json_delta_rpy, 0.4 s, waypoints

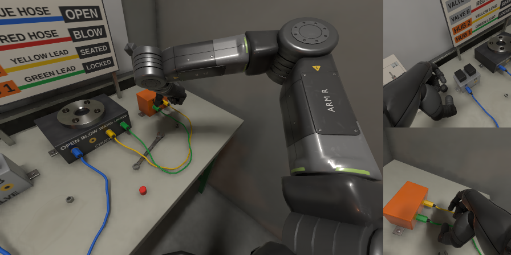R 574 -241 102, 31 8 -95, 24 -97 0, 17, tips 17 25 107, 17 70 107, 6 44 74, -10 40 66, -21 39 60. L 408 302 237, 6 -31 -95, -99 -17 -1, 17, tips 17 -25 106, 17 -70 108, 7 -43 74, -10 -40 66, -22 -39 60. Base. Head -33 36. Camera 158 -47 432, 56 -44 -70, -54 -84 10

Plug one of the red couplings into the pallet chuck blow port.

{"right": {"position": {"x": 1.3, "y": -2.8, "z": -1.5}, "rotation": {"roll": -0.3, "pitch": -0.1, "yaw": 0.3}, "grip": 0.19, "thumb": {"thumb_x": -0.4, "thumb_y": -0.2, "thumb_z": -0.3}, "index": {"index_x": 0.4, "index_y": 0.6, "index_z": 0.3}, "middle": {"middle_x": 0.0, "middle_y": 0.1, "middle_z": -0.5}, "ring": {"ring_x": 0.0, "ring_y": 0.0, "ring_z": -0.6}, "little": {"little_x": 0.3, "little_y": 0.1, "little_z": -0.6}}, "left": {"position": {"x": 1.2, "y": -3.1, "z": 0.4}, "thumb": {"thumb_x": -0.5, "thumb_y": -0.2, "thumb_z": -0.2}, "index": {"index_x": -0.4, "index_y": 0.0, "index_z": -0.6}, "middle": {"middle_x": 0.0, "middle_y": 0.0, "middle_z": 0.1}, "ring": {"ring_x": -0.1, "ring_y": -0.3, "ring_z": -1.5}, "little": {"little_x": 0.2, "little_y": 0.0, "little_z": 0.0}}, "base": {"forward": -9.9, "left": 17.3, "turn_left": 1.2}, "head": {"pan": 0.2, "tilt": 0.0}}
